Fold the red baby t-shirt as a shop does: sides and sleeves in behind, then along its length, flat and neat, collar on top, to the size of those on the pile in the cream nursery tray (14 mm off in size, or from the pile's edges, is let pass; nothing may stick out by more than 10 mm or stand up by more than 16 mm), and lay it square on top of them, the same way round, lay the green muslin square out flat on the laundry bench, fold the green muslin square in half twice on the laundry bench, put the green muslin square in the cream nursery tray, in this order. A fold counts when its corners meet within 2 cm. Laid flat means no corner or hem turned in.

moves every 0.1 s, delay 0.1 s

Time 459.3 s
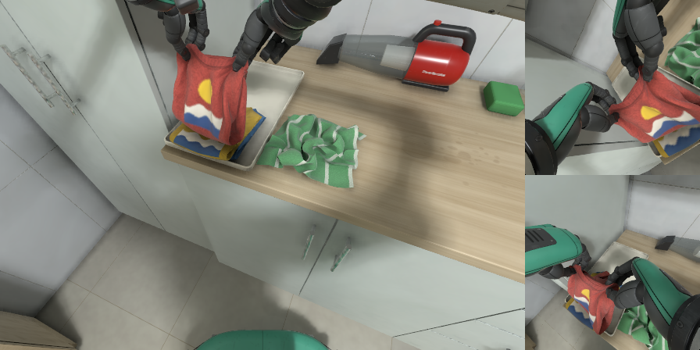C552 R489555354443583501517510598000t516543622i524557625m506555623r489543556l478542551e591523295 L465554363482596521447509415000t517455622i523438624m506445625r490457556l478458551e393527284 E500546

R502486484503500500500 L502487484504500497500
R503489484503500499500 L503490485t500487494m500510495
R505491484502500499500 L504491485502500498500t500486494i500505499
R506492484502500500500 L505492484m499511495
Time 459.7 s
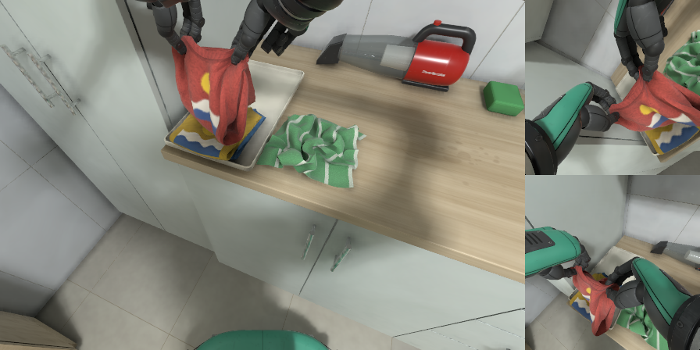C552 R490548347444583507518504598000t516544622i524557625m506555623r489543556l478542551e594520292 L466549357486595526448515416000t517455623i523438624m506444625r490457556l478458551e390527280 E500546

R506493485 L506493484501501498500
R506495486501500499500 L507494486501501498500i499505498
R506496487501499499500e508494493 L506496487501500499500
R506497488501499500500 L505498488501500499500
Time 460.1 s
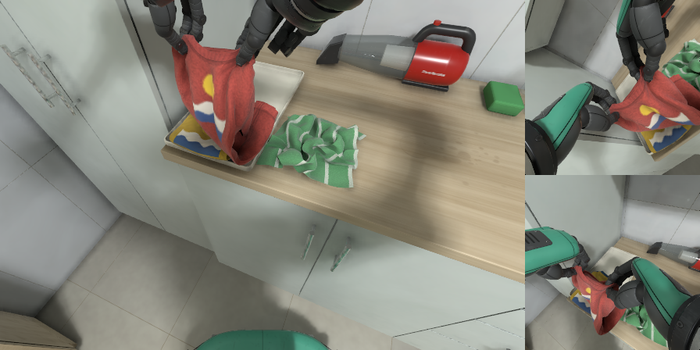C552 R493546340445583509518502598000t516544622i524557625m506555623r489543556l478542551e597519290 L468546350489595529447519417000t517455623i523438624m506445625r490457556l478458551e388526278 E500546

R505499490501500500500 L505499490501500499500e499497498
R503499494 L504499494
hold
hold
